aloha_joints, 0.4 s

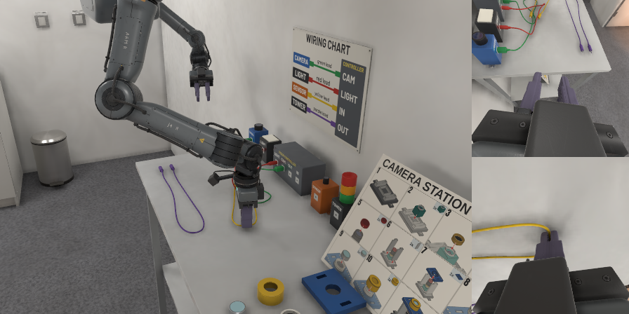R joints -27 7 33 91 -49 -63 38, 192 -441 20, 1 0 -100, -36 -93 0, 3. L joints 52 58 -95 88 -44 37 7, 334 216 182, -25 -78 -57, -95 31 0, 30. Torso joints 693. Base. Camera -268 -1335 685, 39 82 -42, 90 -44 -1
[0.902, 1.011, -1.660, 1.531, -0.768, 0.651, 0.127, 0.32, -0.463, 0.125, 0.579, 1.590, -0.850, -1.097, 0.668, 0.04, 0.693, 0.000, 0.000, 0.000]

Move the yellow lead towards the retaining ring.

[0.902, 1.011, -1.660, 1.531, -0.768, 0.651, 0.128, 0.32, -0.448, 0.191, 0.707, 1.481, -0.944, -1.042, 0.649, 0.00, 0.693, 0.000, 0.000, 0.000]
